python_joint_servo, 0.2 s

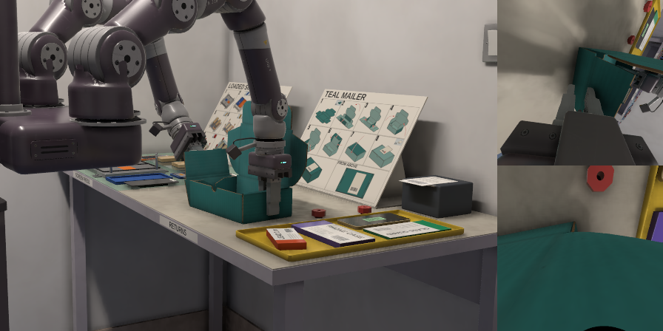R joints -13 54 8 96 -3 22 14, 471 -102 26, 1 -2 -100, 3 -100 2, 13. L joints 19 45 32 81 57 55 -64, 457 162 72, 4 -71 -70, 3 -70 71, 20. Torso joints 726. Base. Camera -415 -1303 352, 56 81 -15, 82 -57 1
right.servo_j([-0.221, 0.946, 0.133, 1.675, -0.058, 0.386, 0.239])
right.gripper.move(0.013)
left.servo_j([0.326, 0.778, 0.558, 1.413, 0.994, 0.956, -1.109])
left.gripper.move(0.020)
torso.move(0.726)
base.move(0.000, 0.000, 0.000)

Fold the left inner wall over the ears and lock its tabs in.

right.servo_j([-0.231, 0.966, 0.141, 1.659, -0.093, 0.378, 0.282])
right.gripper.move(0.004)
left.servo_j([0.282, 0.773, 0.555, 1.426, 1.022, 0.943, -1.094])
